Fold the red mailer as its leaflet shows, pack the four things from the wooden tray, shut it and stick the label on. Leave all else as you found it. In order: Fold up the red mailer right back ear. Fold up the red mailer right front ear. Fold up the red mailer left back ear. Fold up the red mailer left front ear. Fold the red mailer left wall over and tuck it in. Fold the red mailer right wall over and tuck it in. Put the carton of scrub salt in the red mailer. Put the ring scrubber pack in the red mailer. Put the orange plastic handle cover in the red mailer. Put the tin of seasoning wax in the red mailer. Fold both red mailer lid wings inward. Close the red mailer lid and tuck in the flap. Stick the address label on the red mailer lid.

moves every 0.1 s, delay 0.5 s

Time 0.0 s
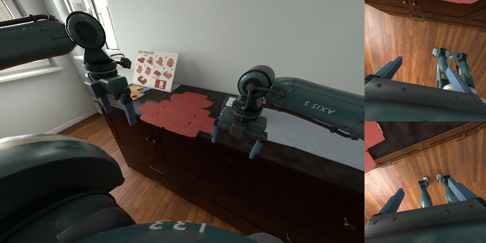C537 R541578315500600500584500446110e595532264 L451556328499600500584501447110e387515291 E533538

hold
B500501500
B501503500
B502506501
B503510501
B504513502
B504516502
B505519502
B506522502
B507524503
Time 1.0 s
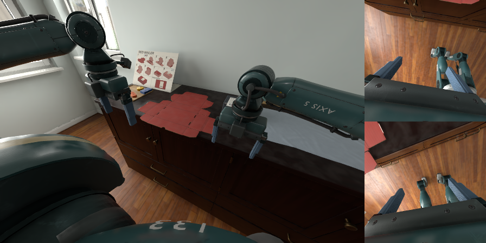C537 R541578315500600500584500446110e595532264 L451556328499600500584501447110e387515291 E533537

B508527504
B508529504
B509532504
B510534504
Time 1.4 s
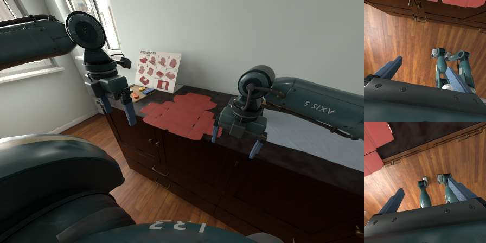C537 R541578315500600500584500446110e594532265 L451556328499600500584501447110e386515292 E533537

B510536504
B510537504
B511538505
B511539505
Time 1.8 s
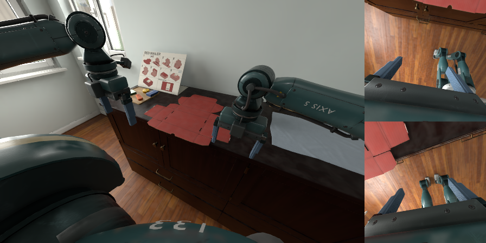C537 R541578315500600500584500446110e594532265 L451556328499600500584501447110e386515292 E533537

B511540505
B511541505
B512542505
B512542505
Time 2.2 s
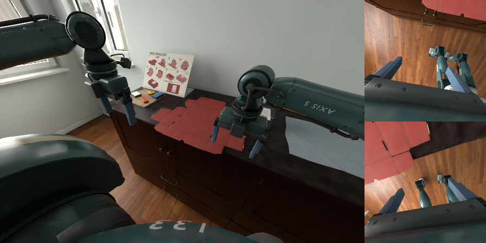C537 R541578315500600500584500446110e594532265 L451556328499600500584501447110e386515292 E533538

B512541505
B512541505
B511540505
B511539505
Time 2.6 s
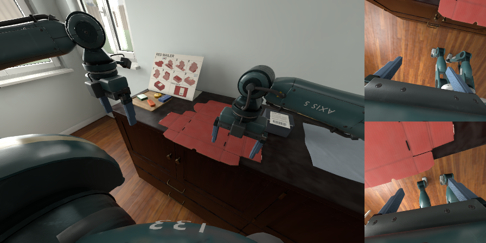C537 R541578315500600500584500446110e595532264 L451556328499600500584501447110e387515291 E533538

B511538505
B511537504
B510535504
B509533504
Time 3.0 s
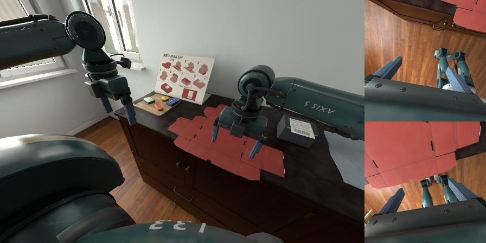C537 R541578315500600500584500446110e594532265 L451556328499600500584501447110e386515292 E533537

B508531504
B508529503
B508527503
B507524503
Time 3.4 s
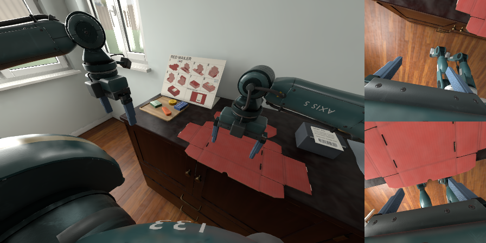C537 R541578315500600500584500446110e594532265 L451556328499600500584500447110e386515292 E533538

B506521503
B505518502
B504515502
B503512502
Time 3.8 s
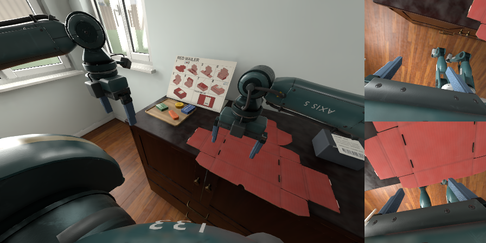C537 R541578315500600500584500446110e594532265 L451556328499600500584500446110e386515292 E533538

B503509501
B502506500
hold
hold
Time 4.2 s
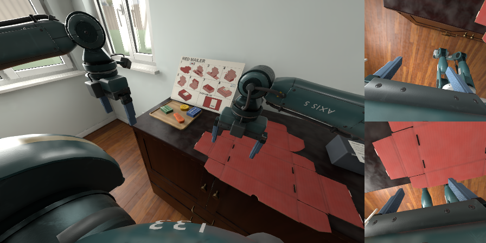C537 R541578315500600500584500446110e595532264 L451556328499600500584500446110e387515291 E533538

hold
E493502
E471510
E441520
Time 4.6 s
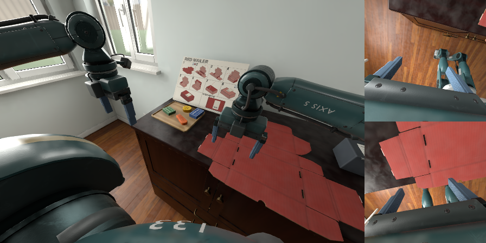C537 R541578315500600500584500446110e595532263 L451556328499600500584500446110e387515291 E533538

E417529
E413530
E432524
hold
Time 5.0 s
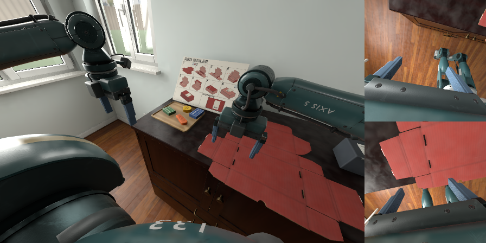C537 R540578315500600500584500446110e595532264 L450556328499600500585501447110e387515290 E532538

hold
hold
hold
hold
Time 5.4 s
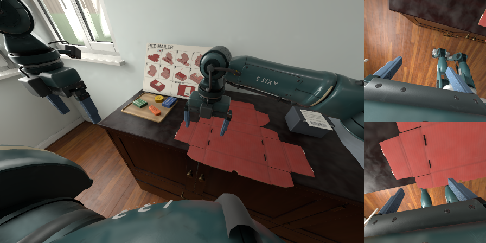C544 R511576325500600500597500475110e579529293 L421553308499600500597501476110e373513253 E514544

hold
R503501501500500500460
R521504509500500500460
R541507517500500501460
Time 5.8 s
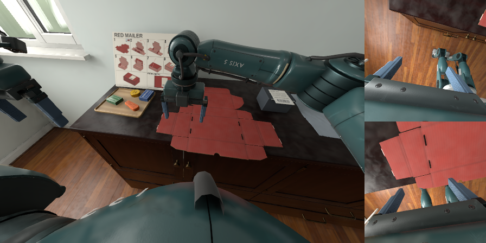C546 R501575326500600500599500485110e572528301 L414552301499600500599501485110e371512241 E509546

R553509521500500501466
R554510521500500501500
R553509521500500501500
R553509521500500501500
R553509521500500501500
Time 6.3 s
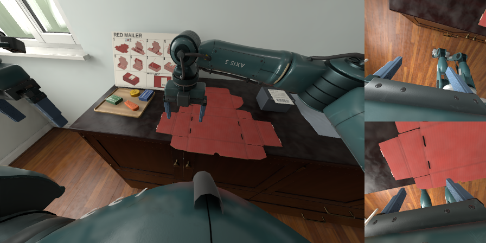C546 R507576328500600500599500485091e579530299 L414552301500600500599500486110e371512241 E509546

R553509521501500501500
R553509521501499501500
R553509522
R552509522500500501500
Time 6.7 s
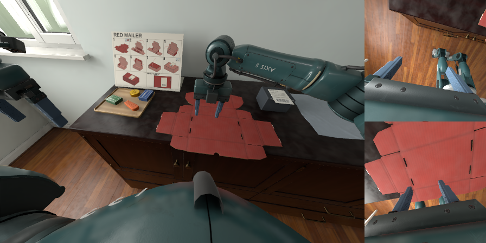C546 R529580337498600500599502485062e594533293 L414552301500600500599500486110e371512241 E509546

R552509521
R553509521500500501500
R550509520
R532506513
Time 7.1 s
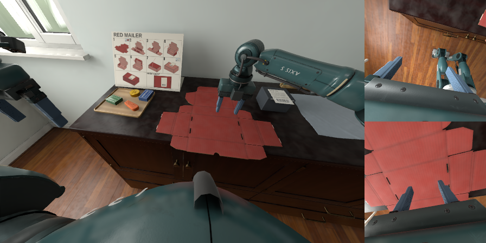C546 R551584345496600501599504486062e603536288 L414552301499600500599501486110e371512241 E509546

R511502505501500500500
hold
hold
hold
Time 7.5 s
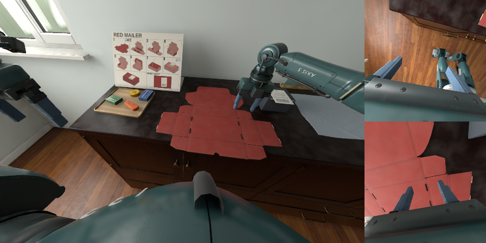C546 R573587354494600500599506486062e607538285 L414552301499600500599501486110e371512241 E509546

hold
hold
hold
R499500501
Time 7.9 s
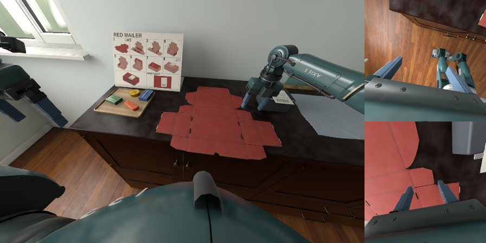C546 R579588356494600501599506486062e607538285 L414552301499600500599501486110e371512241 E509546

hold
hold
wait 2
L500501502501500500500
L500503505502500500500
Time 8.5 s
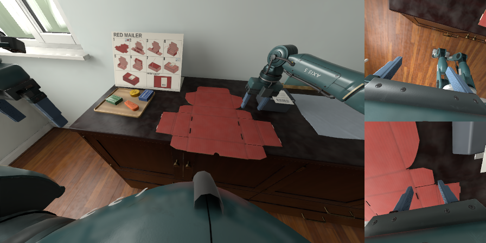C546 R578588356494600501599506486062e607538285 L414552301499600500599501486110e371512241 E509546

L500506509503501499500e497508504
L499509512504501499500e496512506
L499511516505501499500e495516508
L501512520507501499500e496516510
L503514524508502498500e496519512
L505515527510503499500e496522514
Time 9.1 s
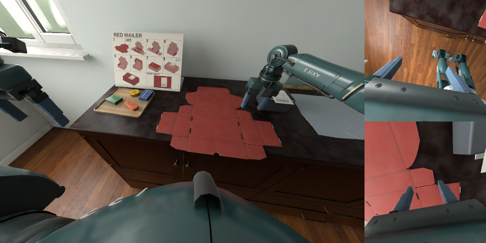C546 R578588356494600501599506486062e607538285 L414554303500600502599500485110e370513242 E509546

L507516531511504499500e497524518
L511517535513505499500e498526520
L515516539514507499500e500526523
L520514542516509499500e502527525
